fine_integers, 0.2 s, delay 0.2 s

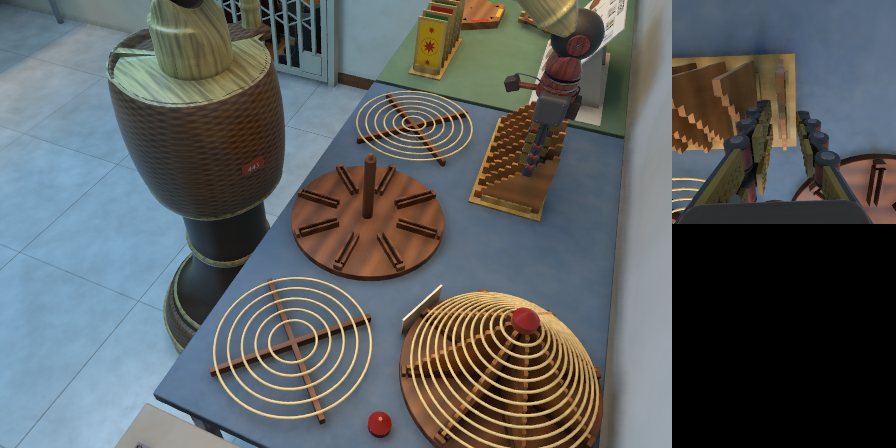R 659 390 138, 0 -1 -100, 41 -91 1, 24. Base. Camera 987 -455 825, -50 46 -73, 67 74 0
65853,38990,13774,30652,6598,-20,2434,0,0,0

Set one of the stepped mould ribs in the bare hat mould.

65876,38962,10327,30665,6602,37,2435,-1,0,0
